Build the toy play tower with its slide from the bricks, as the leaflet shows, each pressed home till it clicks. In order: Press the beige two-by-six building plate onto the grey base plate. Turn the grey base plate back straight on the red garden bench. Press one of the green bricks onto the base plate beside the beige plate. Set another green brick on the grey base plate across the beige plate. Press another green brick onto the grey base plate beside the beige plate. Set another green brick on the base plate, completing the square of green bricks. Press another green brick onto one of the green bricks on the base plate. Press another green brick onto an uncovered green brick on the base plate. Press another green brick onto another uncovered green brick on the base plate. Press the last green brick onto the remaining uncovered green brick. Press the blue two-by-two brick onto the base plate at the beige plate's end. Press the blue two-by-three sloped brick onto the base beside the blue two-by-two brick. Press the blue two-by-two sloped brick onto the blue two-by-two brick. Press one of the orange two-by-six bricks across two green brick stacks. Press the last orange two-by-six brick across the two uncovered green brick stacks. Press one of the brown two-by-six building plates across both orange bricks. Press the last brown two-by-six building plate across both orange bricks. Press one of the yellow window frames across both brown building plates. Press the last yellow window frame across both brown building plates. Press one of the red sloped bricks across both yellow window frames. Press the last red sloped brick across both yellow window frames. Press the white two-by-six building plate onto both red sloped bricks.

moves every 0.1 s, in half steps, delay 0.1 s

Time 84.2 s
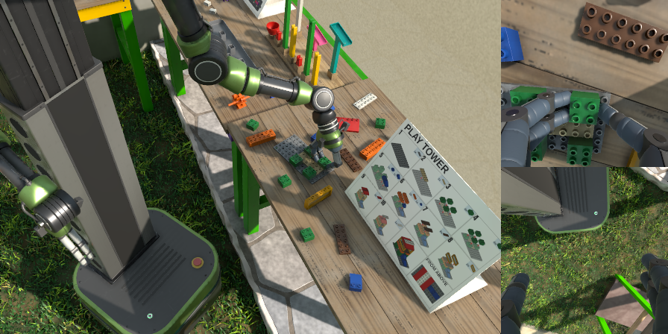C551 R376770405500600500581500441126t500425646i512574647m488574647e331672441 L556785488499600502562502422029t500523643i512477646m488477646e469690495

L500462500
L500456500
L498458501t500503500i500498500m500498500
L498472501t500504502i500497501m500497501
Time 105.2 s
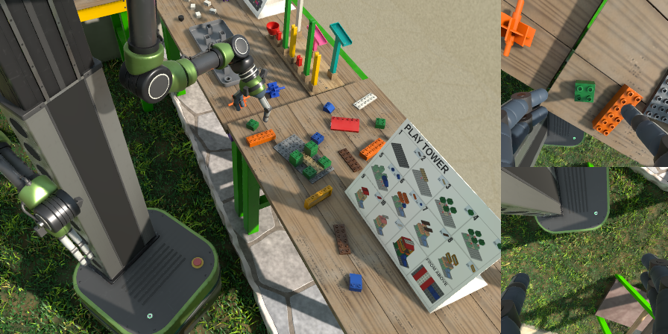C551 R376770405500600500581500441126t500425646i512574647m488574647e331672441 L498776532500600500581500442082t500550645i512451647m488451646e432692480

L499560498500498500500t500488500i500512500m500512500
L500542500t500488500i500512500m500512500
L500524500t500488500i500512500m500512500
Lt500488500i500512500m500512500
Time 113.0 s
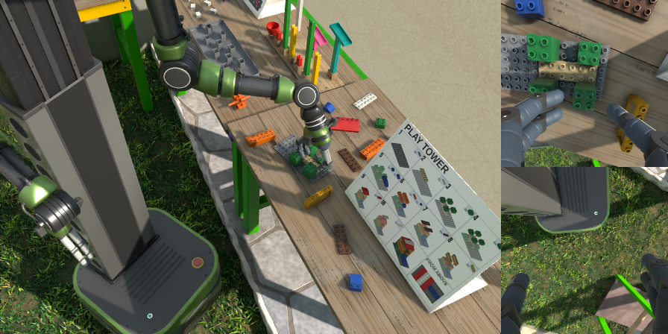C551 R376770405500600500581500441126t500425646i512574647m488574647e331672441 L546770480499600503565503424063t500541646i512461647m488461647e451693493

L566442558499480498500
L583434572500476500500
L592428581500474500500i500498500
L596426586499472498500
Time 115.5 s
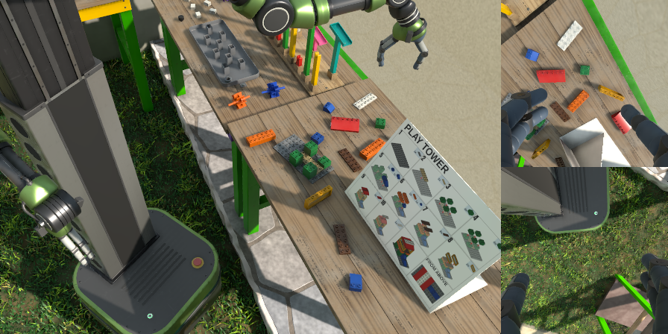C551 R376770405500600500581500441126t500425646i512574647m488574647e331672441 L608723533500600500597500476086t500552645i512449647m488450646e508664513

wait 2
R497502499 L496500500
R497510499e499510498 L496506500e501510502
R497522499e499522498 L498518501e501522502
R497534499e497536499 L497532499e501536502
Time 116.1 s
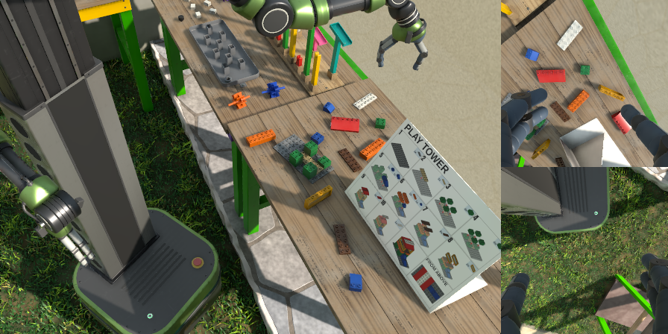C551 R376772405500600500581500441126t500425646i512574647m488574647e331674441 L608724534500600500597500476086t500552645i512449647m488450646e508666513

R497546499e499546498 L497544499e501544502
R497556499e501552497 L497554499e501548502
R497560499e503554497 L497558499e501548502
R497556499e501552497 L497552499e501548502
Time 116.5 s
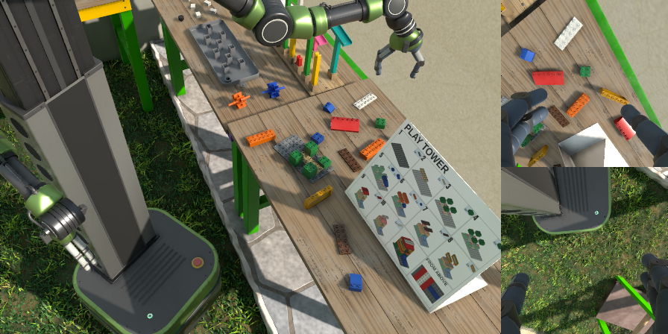C551 R376782405500600500581500441126t500425646i512574647m488574647e331683440 L608734534500600500597500476086t500552645i512449647m488450646e508674513

R497552499e499550498 L497548499e501548502
R499550498e499550498 L497546499e501548502
R499550498e499550498 L497548499e501548502
R497548499e497548499 L498544501e501548502
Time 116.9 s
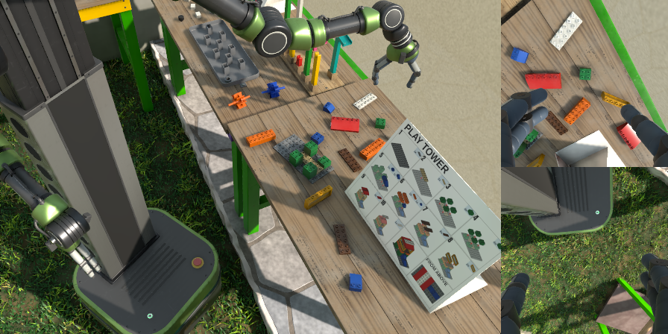C551 R376791405500600500581500441126t500425646i512574647m488574647e331692440 L608743533500600500597500476086t500552645i512449647m488450646e508683513

R497548499e497548499 L498546501e501548502
R497548499e499548498 L498546501e501548502
R497548499e499548498 L497546499e500548500
R497548499e499548498 L497544499e500548500
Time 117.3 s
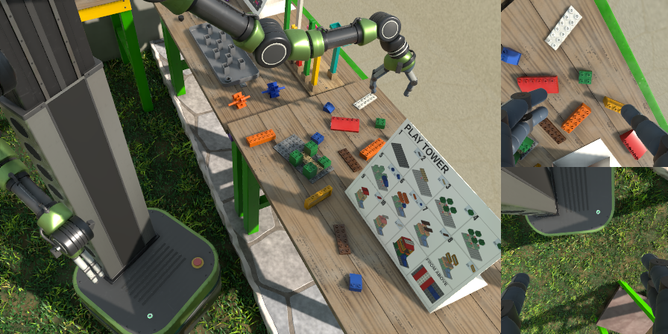C551 R376800405500600500581500441126t500425646i512574647m488574647e331701440 L608752534500600500597500476086t500552645i512449647m488450646e508692513

R497548499e499548498 L497544499e500548500
R497548499e499548498 L497546499e500548500
R497548499e499548498 L497546499e501548502
R498548501e499548498 L497546499e501548502
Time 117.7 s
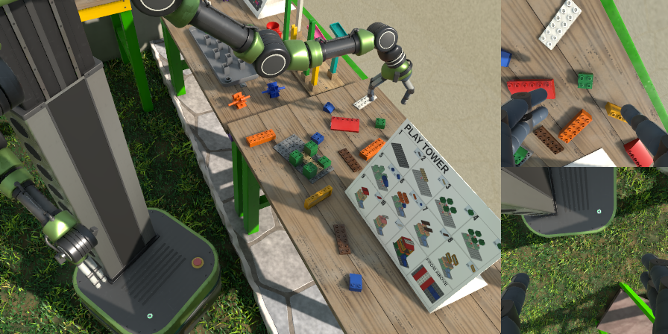C551 R376809405500600500581500441126t500425646i512574647m488574647e331710440 L608761534500600500597500476086t500552645i512449647m488450646e508701513

R498546501e497548499 L497544499e501548502
R497548499e497548499 L497544499e501548502
R499544498e498548501 L497542499e501548502
R499538498e496546502 L497536499e500548500
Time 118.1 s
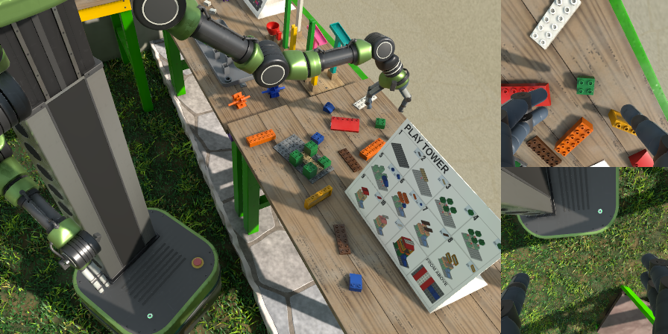C551 R376817405500600500581500441126t500425646i512574647m488574647e331718440 L608770533500600500597500476086t500552645i512449647m488450646e508710513

R499526498e496534502 L498524501e500538500
hold
hold
hold
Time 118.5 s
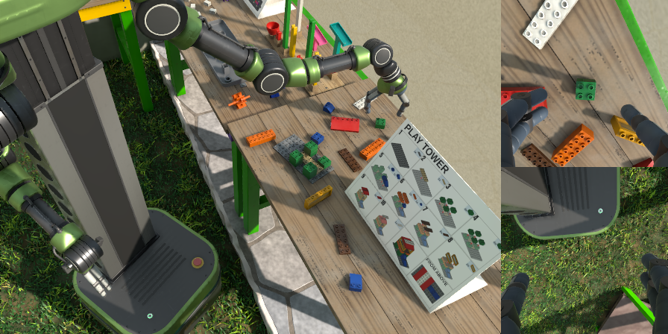C551 R376821405500600500581500441126t500425646i512574647m488574647e331723441 L608773534500600500597500476086t500552645i512449647m488450646e508715513

hold
hold
L500530500500496500500t500491500i500508500m500509500
L500558500500494500500t500488500i500512500m500512500
L500572500t500488500i500512500m500512500
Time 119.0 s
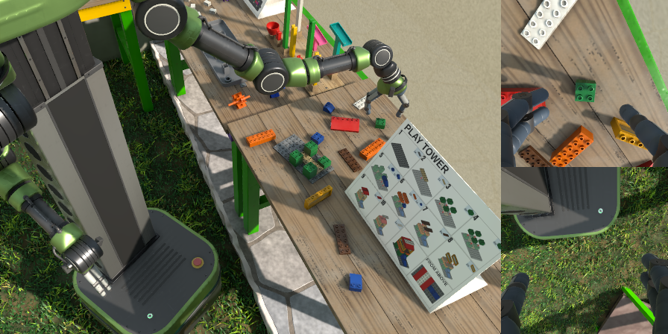C551 R376821405500600500581500441126t500425646i512574647m488574647e331723441 L608778534500600500598500478073t500545645i512455647m488456646e509714513

L500560500499498498500t500488500i500512500m500512500
L497540499t500488500i500512500m500512500
L496522502t500488500i500512500m500512500
L498508501t500488500i500512500m500512500
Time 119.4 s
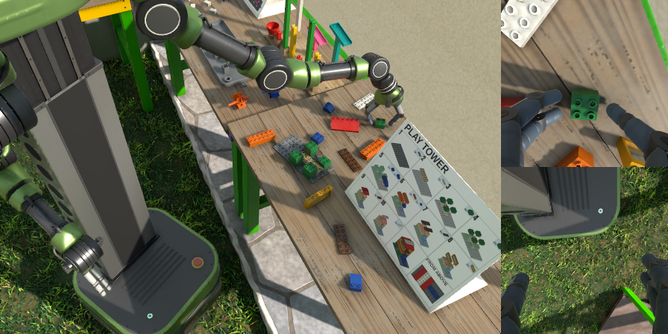C551 R376821405500600500581500441126t500425646i512574647m488574647e331723441 L609787534500600500598500479044t500531646i512469647m488470647e510712513

Lt500488500i500512500m500512500
L497498499t500496499i500504499m500503499
Lt500487495i500510497m500510497
Lt500476489i500518493m500518493
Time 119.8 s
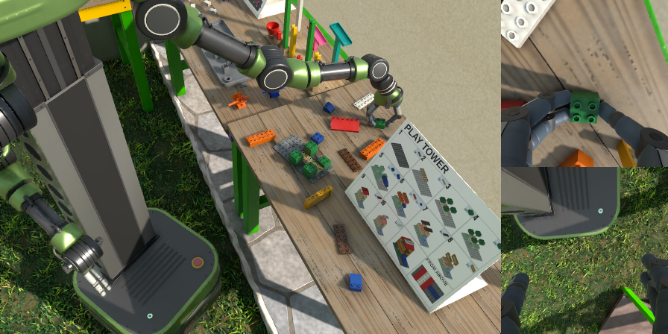C551 R376821405500600500581500441126t500425646i512574647m488574647e331723441 L609787534500600500598500479028t500522645i512477646m488478646e510712513

Lt500471486i500524491m500524491
hold
Li500524491m500524491
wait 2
L497492499
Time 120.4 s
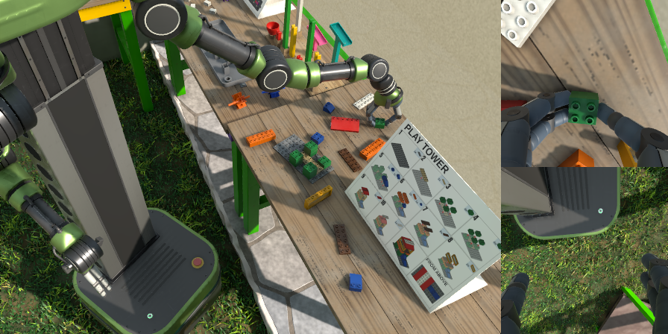C551 R376821405500600500581500441126t500425646i512574647m488574647e331723441 L609787534500600500598500479025t500520644i512478646m488478646e510712513

L497486499
L497476499
L497468499
L497454497
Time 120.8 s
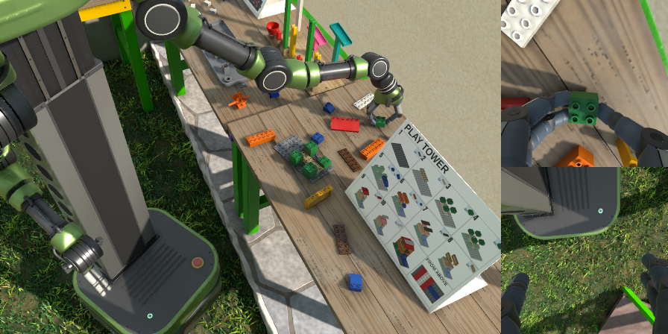C551 R376821405500600500581500441126t500425646i512574647m488574647e331723441 L609784534500600500598500479025t500520644i512478646m488478646e509713513

L490446493500502500500
L471440476501512502500
L449442455501522502500
L424456433501530502500
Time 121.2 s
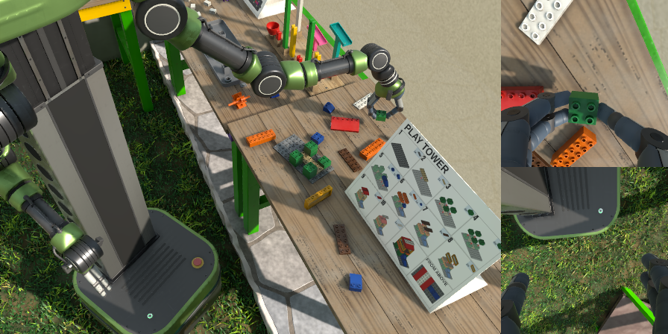C551 R376821405500600500581500441126t500425646i512574647m488574647e331723441 L604774530500600500596500473025t500520644i512478646m488478646e504719511

L406474418501534502500
L394486412502536504500
L393492408502538504500
R498500501 L393494408502538504500
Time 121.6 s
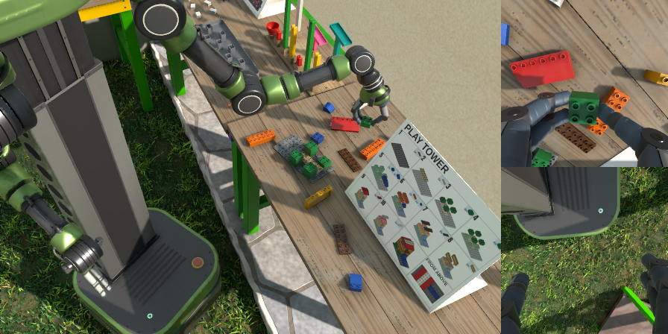C551 R376821405500600500581500441126t500425646i512574647m488574647e331723441 L587770515500600502588501453025t500520644i512478646m488478646e489731504

L392496406500538504500
L394498405500538504500
L394500407500538504500
L406504418499534503500
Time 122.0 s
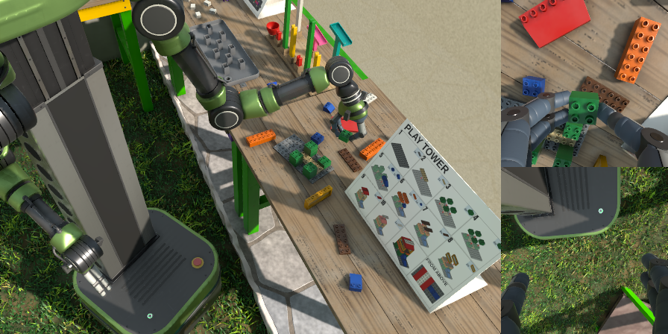C551 R376821405500600500581500441126t500425646i512574647m488574647e330723440 L568770499498600503575503433025t500520644i512478646m488478646e474738497

L423510432499530503500t500474488i500524490m500525490
L445518452499522503500
L467524471499514503500
L483518486501508502500
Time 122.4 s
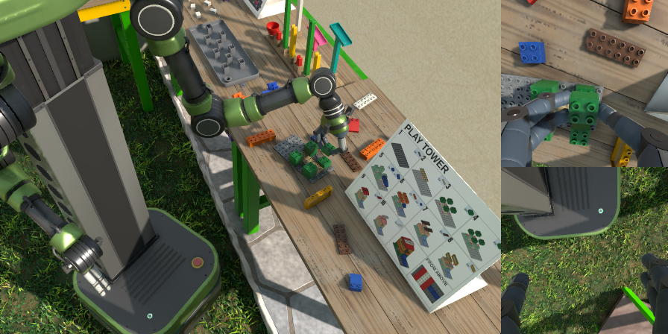C551 R376821405500600500581500441126t500425646i512574647m488574647e331723440 L556772489498600503564504423025t500520644i512478646m488478646e464741495

L493510494
hold
L500500500498500501500
hold
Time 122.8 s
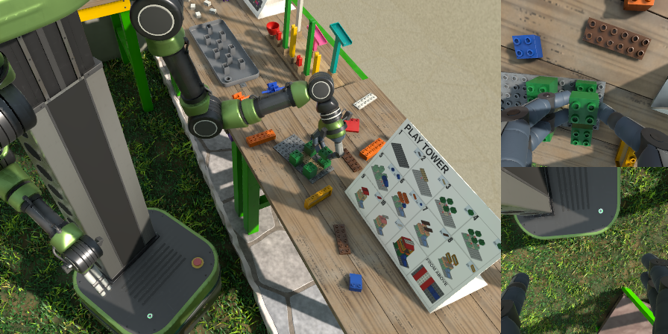C551 R376821405500600500581500441126t500425646i512574647m488574647e331723440 L556774488497600504562504422025t500520644i512478646m488478646e464741495

hold
L498518501
L500534500
L498536501499500498500
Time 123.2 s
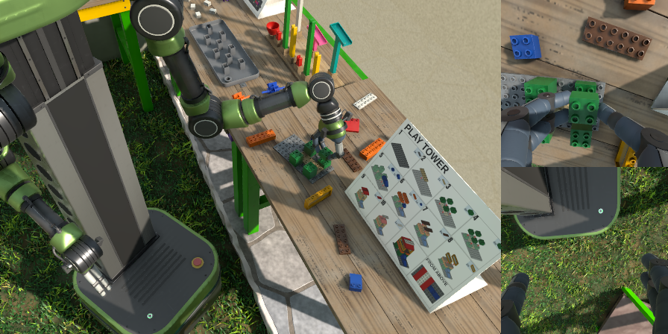C551 R376821405500600500581500441126t500425646i512574647m488574647e331723440 L556777489497600503562504422025t500520644i512478646m488478646e463741495

L500522500
L500512500
L500506500
L498506501
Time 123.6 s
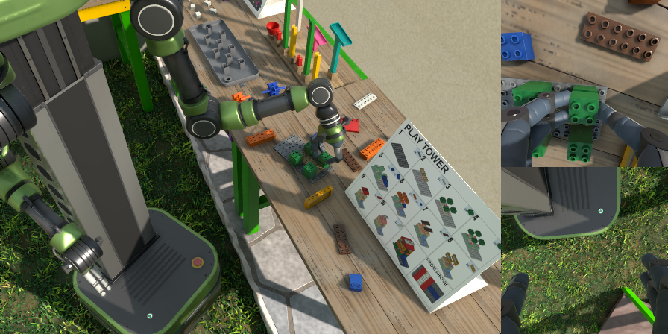C551 R376821405500600500581500441126t500425646i512574647m488574647e331723440 L556780489498600503562503422025t500520644i512478646m488478646e462742495

L497506499
L497512499
L496518500
L496524500
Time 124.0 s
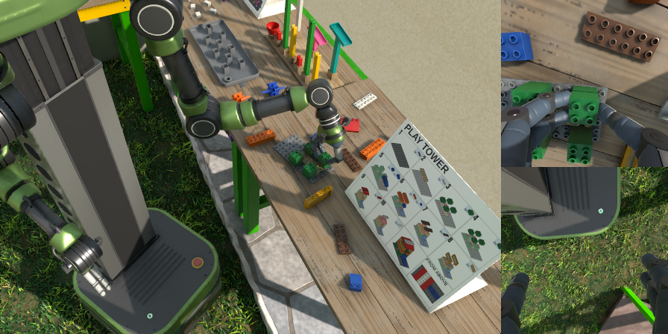C551 R376821405500600500581500441126t500425646i512574647m488574647e331723440 L556781488498600503562503422025t500520644i512478646m488478646e462742495

L496528500
L494528501
L494534501t500473487i500523492m500523492
L494534501
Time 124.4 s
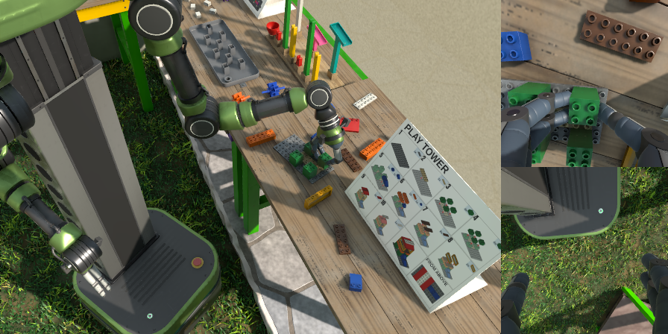C551 R375821405500600500581500441126t500425646i512574647m488574647e331723440 L556782489499600503562503422025t500520643i512478645m488479645e462742495

L494530501
L496518500
L498506501
L498504501
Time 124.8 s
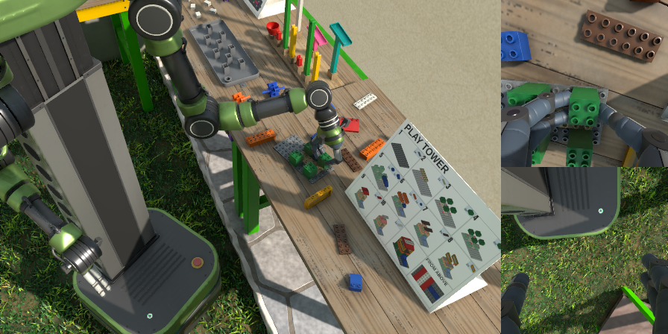C551 R376821405500600500581500441126t500425646i512574647m488574647e331723440 L556782488499600503562503422025t500520643i512478646m488478646e462742495

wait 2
L496504502t500479491i500518494m500518494
L496500502t500493498i500506499m500506499
L497496499t500501500i500499500m500499500
L499490498t500502500i500498500m500498500
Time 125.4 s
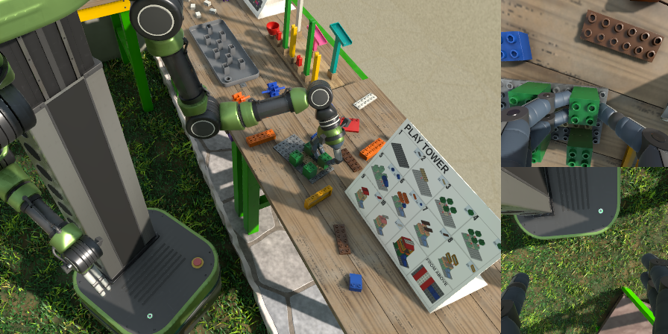C551 R376821405500600500581500441126t500425646i512574647m488574647e331723440 L556781489498600503562503422027t500521643i512478646m488478646e462742495

L499478498t500502500i500497500m500497500
L499464498t500502500i500497500m500497500
L497456499t500502500
L500456500t500503500i500498500m500497500
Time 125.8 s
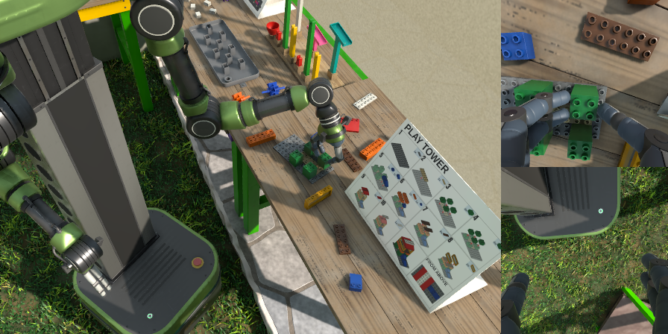C551 R376821405500600500581500441126t500425646i512574647m488574647e331723440 L556777488498600503562503422033t500524644i512474646m488474646e463742495

L500470500t500504501i500498500
Lm500498500
Lt500503501
Lt500502501i500499500
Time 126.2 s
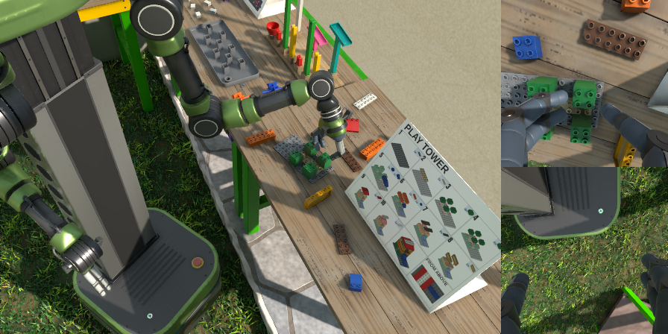C551 R376821405500600500581500441126t500425646i512574647m488574647e331723440 L556773488498600503562503422040t500529645i512472646m488472646e464741495

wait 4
L500500500
hold
hold
hold
L496492521499498498500t500509500i500491500m500491500
L493486547499494498500t500517500i500483500m500483500
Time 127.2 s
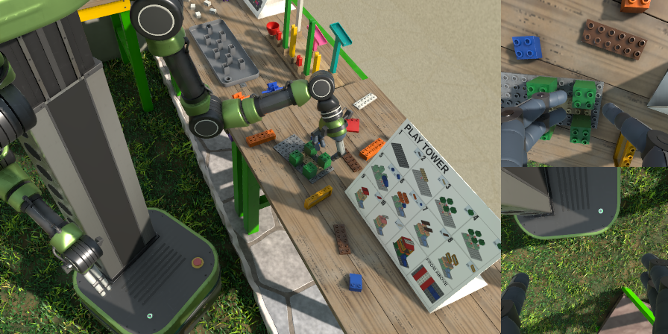C551 R376821405500600500581500441126t500425646i512574647m488574647e331723440 L556773489498600503562503422042t500530645i512471646m488471646e464741495

L491486581499490498500t500521500i500479500m500479500
L491492601498486496500
L490498608497486497500
L490502599497486499500
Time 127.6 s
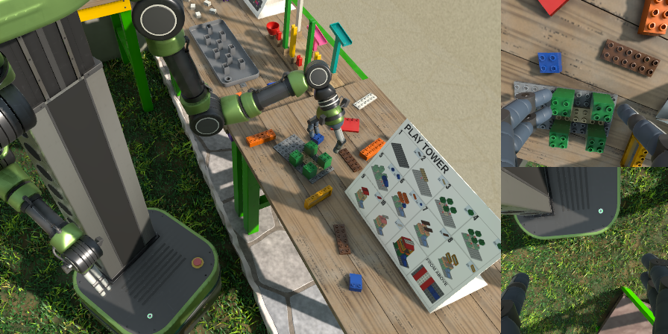C551 R376821405500600500581500441126t500425646i512574647m488574647e331723440 L555771503500600501568501426083t500551645i512451647m488451647e463741498

L492506578499490498500
L493510553500492500500
L495508528
L499504512
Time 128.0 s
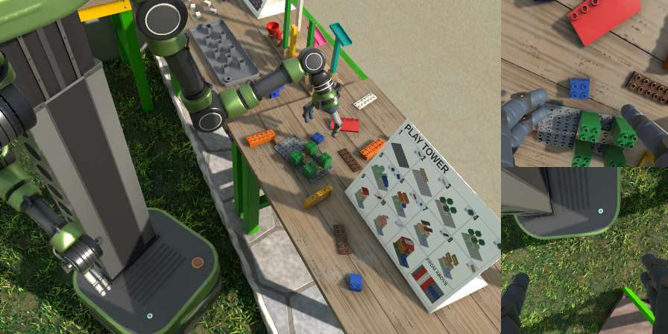C551 R376821405500600500581500441126t500425646i512574647m488574647e331723440 L554772517500600500572500431086t500552645i512449646m488449646e464741501

hold
hold
hold
L497528499t500491500i500509500m500509500
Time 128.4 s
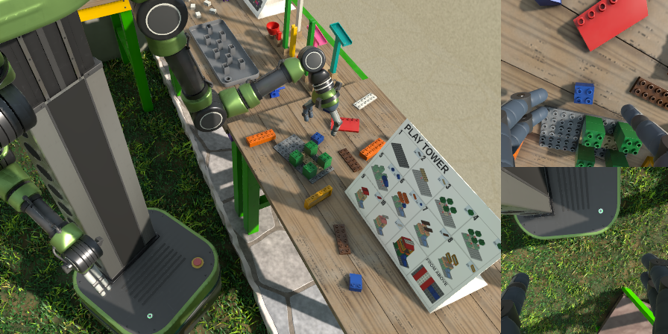C551 R376821405500600500581500441126t500425646i512574647m488574647e331723440 L554773517500600500572500431086t500552645i512449646m488449646e464741501

L497556499t500488500i500513500m500513500
L497570499t500488500i500513500m500512500
L498560501t500488500i500512500m500512500
L498540501t500488500i500512500m500512500
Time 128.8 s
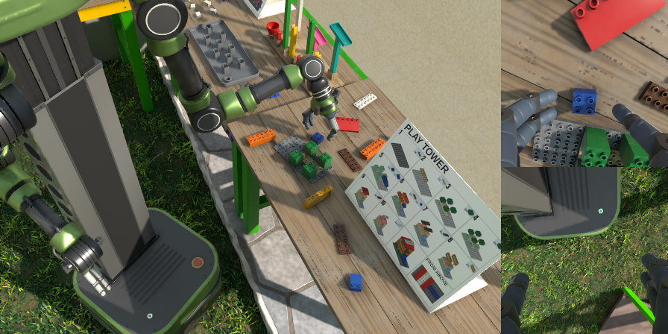C551 R376821405500600500581500441126t500425646i512574647m488574647e331723440 L554783517499600500572500431059t500539645i512463646m488463646e462742500

L498522501t500488500i500512500m500512500
L499508498t500488500i500512500m500512500
L499502498t500488500i500512500m500512500
Lt500492498i500505499m500506499
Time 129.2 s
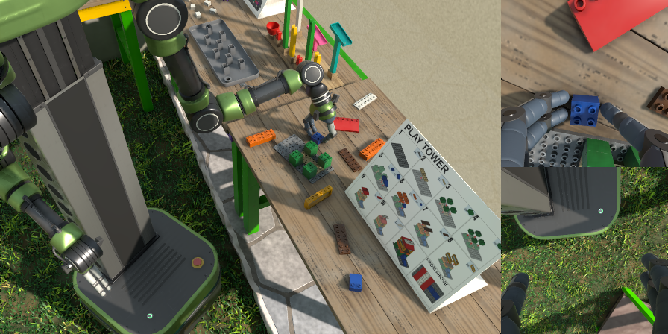C551 R376821405500600500581500441126t500425646i512574647m488574647e331723440 L554786517500600500572500431030t500524646i512477647m488477647e461742500

Lt500499500i500501500m500501500
Lt500488496i500509497m500509497
Lt500477491i500518494m500518494
Lt500470485i500525490m500525490
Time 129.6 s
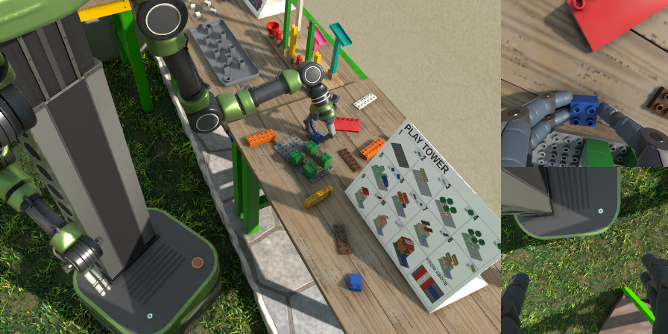C551 R376821405500600500581500441126t500425646i512574647m488574647e331723440 L554786517500600500572500431026t500521645i512478646m488478646e461742500

hold
Li500525490
Lt500473487m500525490
L498494501
L498488501
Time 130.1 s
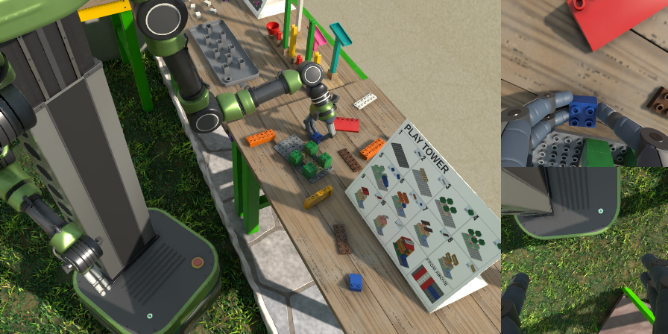C551 R376821405500600500581500441126t500425646i512574647m488574647e331723440 L554786517500600500572500431025t500520644i512478646m488478646e461742500

L500478500
L499468498501500497500
L497456499501500493500
L495448498503504488500
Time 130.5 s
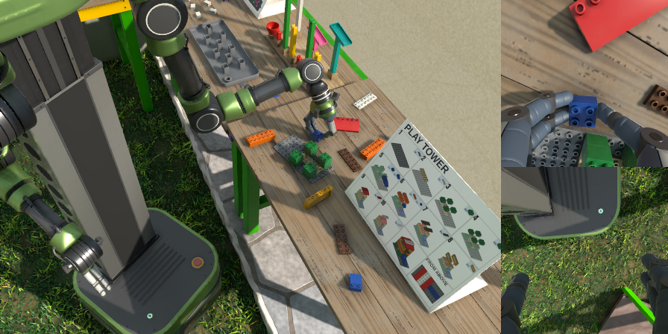C551 R376821405500600500581500441126t500425646i512574647m488574647e331723440 L554782517501600500572500431025t500520644i512478646m488478646e461742500

L492452497507520473500
L489464494514538458500
L486474493522558453500
L485480491531570453500
